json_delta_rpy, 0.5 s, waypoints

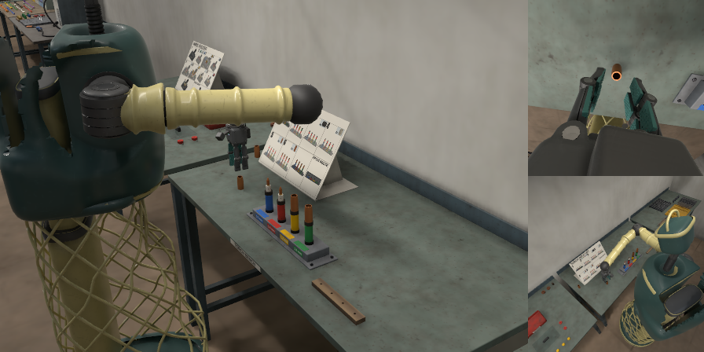R 445 235 107, 0 0 -100, 22 -98 0, 45. Base. Camera 252 -1682 957, 13 89 -43, 98 -17 -5

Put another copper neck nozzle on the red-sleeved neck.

{"arm": {"position": {"x": -0.3, "y": 0.2, "z": -27.8}, "rotation": {"roll": 0.1, "pitch": -0.1, "yaw": 0.0}}}
